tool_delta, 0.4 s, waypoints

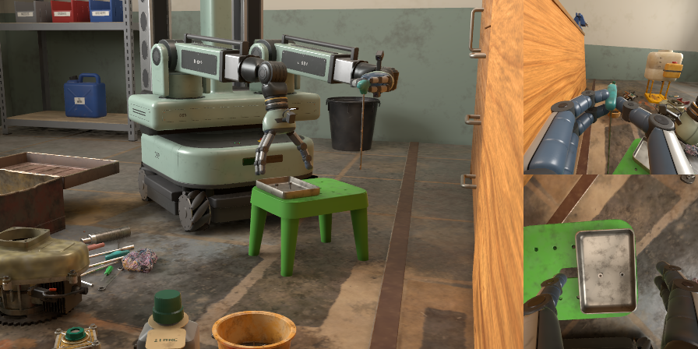R 59 327 1624, 13 96 -24, -89 0 -46, 126, tips 0 -72 145, 12 71 147, -12 71 147. L 270 118 1644, -38 0 -93, -93 0 38, 5, tips 0 13 145, 12 -10 145, -12 -8 146. Camera 585, 0 21 98, 100 0 0

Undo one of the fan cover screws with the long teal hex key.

R502527498498502508490t500506500i500496500m500496500 L500500501500500500495t500483492i500517491m500515492
